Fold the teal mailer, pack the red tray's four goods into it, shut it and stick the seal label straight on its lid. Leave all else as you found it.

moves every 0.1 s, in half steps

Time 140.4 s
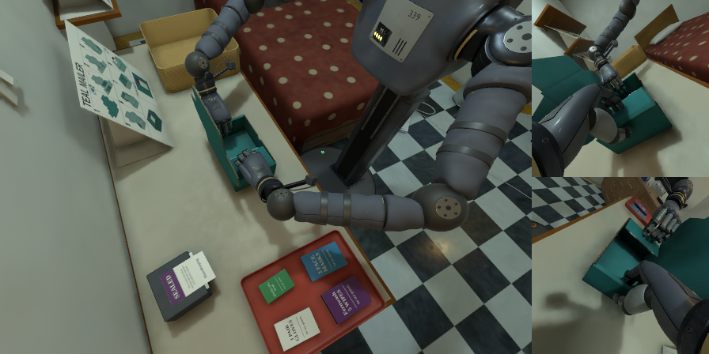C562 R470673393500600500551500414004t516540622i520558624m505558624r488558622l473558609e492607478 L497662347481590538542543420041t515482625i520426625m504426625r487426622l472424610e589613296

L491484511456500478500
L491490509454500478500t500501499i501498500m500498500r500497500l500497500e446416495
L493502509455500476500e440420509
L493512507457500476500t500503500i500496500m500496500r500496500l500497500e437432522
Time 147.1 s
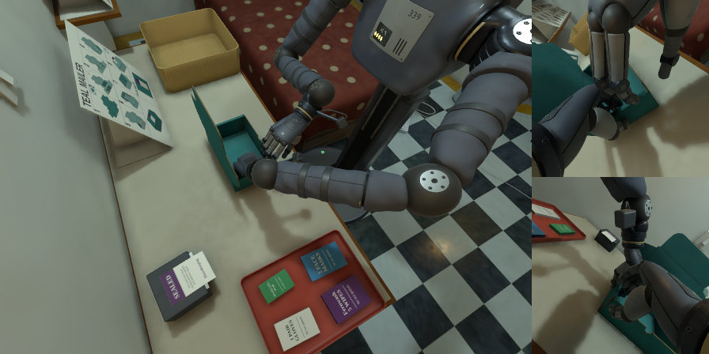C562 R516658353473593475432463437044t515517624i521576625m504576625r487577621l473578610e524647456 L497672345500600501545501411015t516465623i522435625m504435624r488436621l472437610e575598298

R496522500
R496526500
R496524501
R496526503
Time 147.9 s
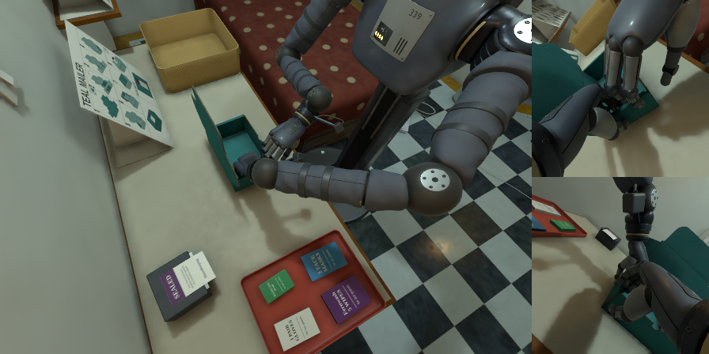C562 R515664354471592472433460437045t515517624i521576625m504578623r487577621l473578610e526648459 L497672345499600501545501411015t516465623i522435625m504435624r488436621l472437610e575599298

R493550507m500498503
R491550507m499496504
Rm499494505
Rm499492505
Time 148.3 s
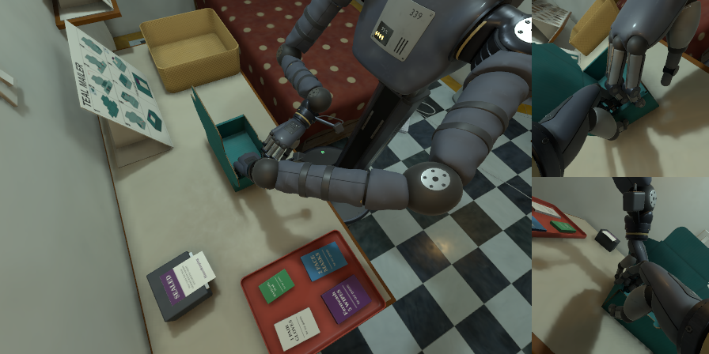C562 R515665354469590470434457438046t515517624i521576625m505581622r487577621l473578610e527648461 L497672345499600501546501411015t516465623i521435625m504435624r488436621l472437610e575599298

Lt503475489i499515495m500507498
Rm499491505 L499514496t501491497i500505498m500502499r500501500
Rm499491505 L497510494t500501500i500499500m500499500r500499500l500499500
Rm498490505 Lt500502500i500498500m500498500r500498500l500497500
Rm498490505 L497510496500502498500t500503500i500498500m500498500r500497500l500496500
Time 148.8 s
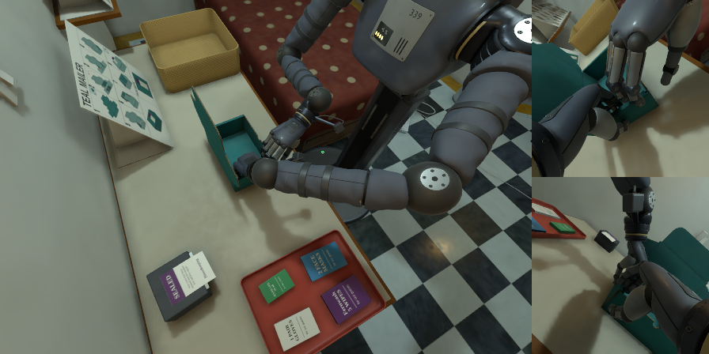C562 R515664354469590469435456438046t515517624i521576625m505580624r487577621l473578610e527648461 L497672345499600500545501411019t516467623i521433625m504433625r488434622l472436610e575599298

Rm498489504
Rm499488504
hold
Rm500487502 L495500495t500501500m501499500
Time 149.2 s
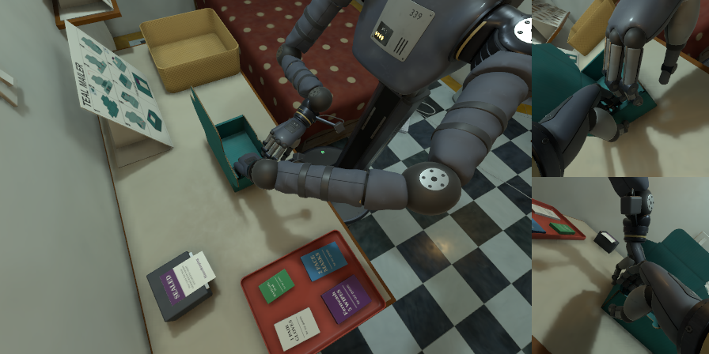C562 R515664354468590469435456438046t515517624i521576625m504580627r487577621l473578610e527648461 L497672345500600500545500411023t516469623i521431625m504431625r488432622l472433610e575599298

L495480495
Rm500486501 L493456495t500502500i500499500m500498499r500498500l500498500
L493436495t500504500m499500500l500497500
Rm500486500 L495432491502500500500t500509501i500496500m499497500r500495500l500490500e510460481
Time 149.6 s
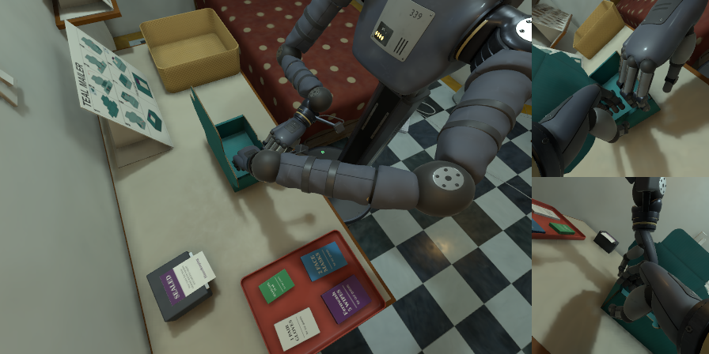C562 R515664354468590469435456438046t515517624i521576625m504579627r487577621l473578610e527648461 L497661344499600500545500411027t515472623i521430625m504429624r488430622l472431610e576594296

Rm500485500 L503452474515498506500t500510501i500495500m500496501r500494500l500491500e534486472
Re494498499 L513482459525498511500t500508501
Rm499484499 L513512459523498509500t500506501i500497501m500496501r500496500l500497499
R492550503 L503526474515498506500i500498500
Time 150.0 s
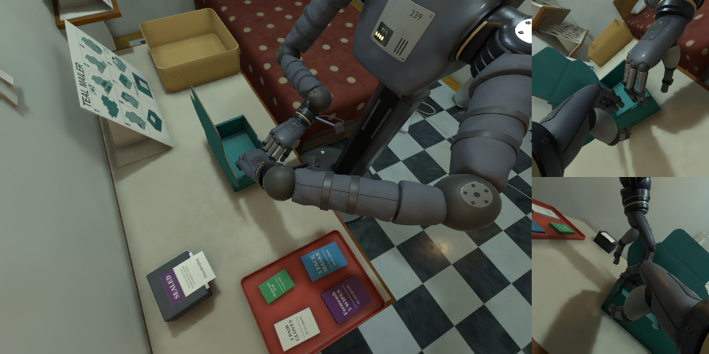C562 R515664354468590469435456438045t515517624i521576625m504578626r487577621l473578610e526648461 L500658339492599514545516412042t515482624i521424626m504425625r487424622l472422609e584595290

R491536505m500484499 L497534490
R491520505 L494534497
R494504503m500484499 L494534497
R496492501 L496534498
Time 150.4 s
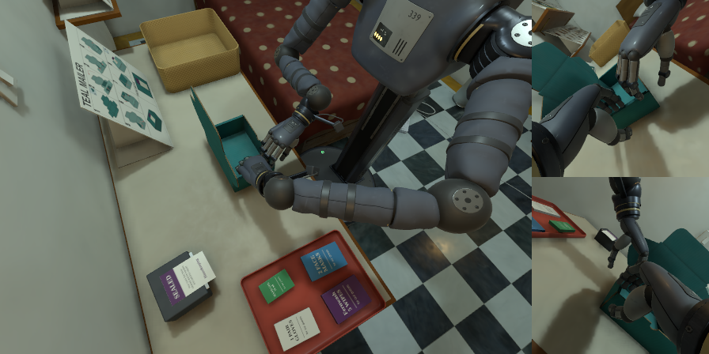C562 R514663354471592473433460437042t515517624i521576625m504571627r487577621l473578610e525648460 L500662338491598517545519413044t515483624i521424625m505424623r487423622l472421609e586600291

R496480500 L500542496
R495472495m500497498 L500548496
R495482495m500510500 L501548494
Rm500513500 Lm498497506
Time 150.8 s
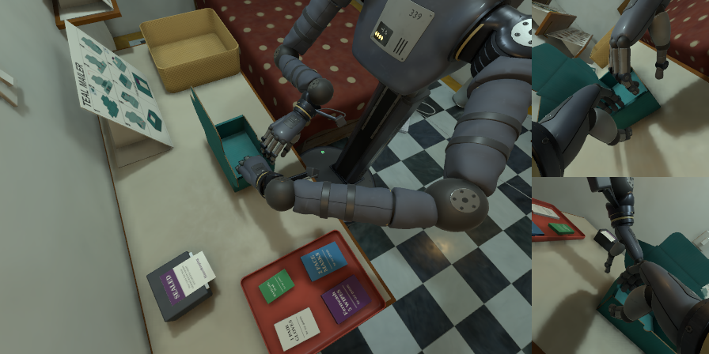C562 R515658354472593474432462437040t515518624i521576625m504569625r487577621l473578610e524647457 L499663339489598518545521413043t515483624i521423625m505426620r487423622l472421609e586602292

Lm498496507
Rm500505500 Li499501501m498495508
hold
Lm498494508
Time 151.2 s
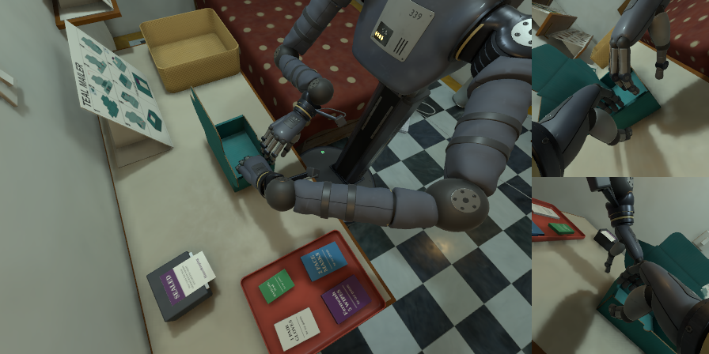C562 R515658354473593474432463437044t515518624i521576625m504576625r487577621l473578610e524647457 L499663339488598518544522413043t515483624i521423626m505427622r487423622l472421609e586602292

Lm498493508
hold
R493504495 Lm497492508
R491506495 Li500501499
R489506495
R491506495
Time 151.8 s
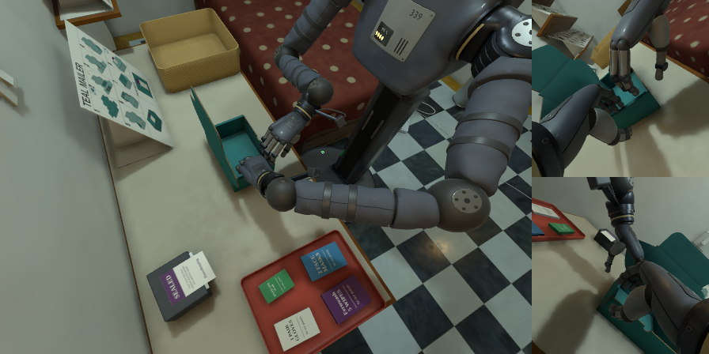C562 R515658354472593475432462437044t515518624i521576625m504576625r487577621l473578610e524647457 L500662339488598519544522413043t515483624i520424625m504427623r487423622l472421609e586602292

hold
hold
R492516497e495496505 L501538492m498491507
R492528497 L501526492
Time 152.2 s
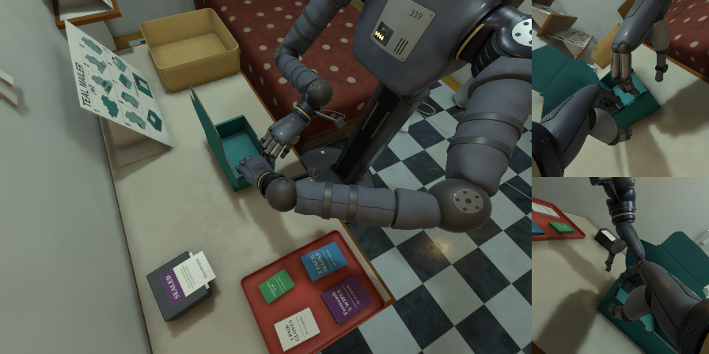C562 R514660354472593475432463436044t515518624i521576625m504576625r487577621l473578610e524647457 L500662338489598518545521413043t515483624i520424625m504425625r487423622l472421609e587602291

R492532497 L499514494
R496532498 L496506498m498492504
R498530498 L496498500m498494502
R500530500 L498482504t500498500i500501500r500502500l501501500e490476497
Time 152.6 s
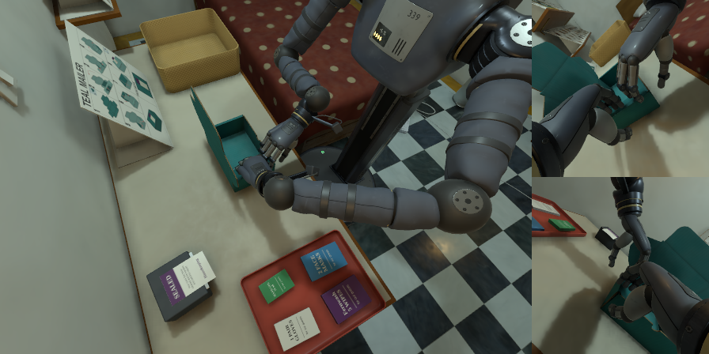C562 R514664353472592473433461437044t515518624i521576625m504577623r487577621l473578610e525647458 L500661338492598516545518413047t515483624i521425625m502418630r487423622l472421609e586600291

R500530502m500500502 L492472513493500495500m501506497
Rm500500503 L483474522485502492500t500496500i500503500m502509496r500504500l500504500
L473494537479502487500t500495499i500502500m502510496
Rm501498504 L471518541477502487500t500498500m501504498
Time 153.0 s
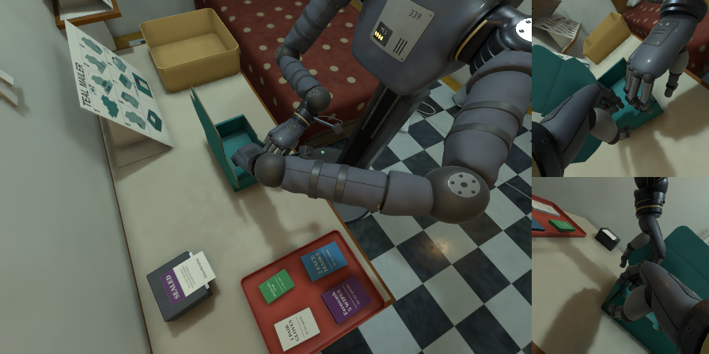C562 R514664353471592472433460437045t515518624i521576625m504578623r487577621l473578610e525647459 L497657344498600505545505411036t515478624i521427625m504428625r487427622l472425609e579593293

L480544528485500492500t500493499i500503500m500503499
Rm500498504 L491562507t500501500i500501500m500499500
Rm500498504 L499570496t500495499i500502500m500502500e496534514
L498566498t500502500i500499500m500499500e496530514
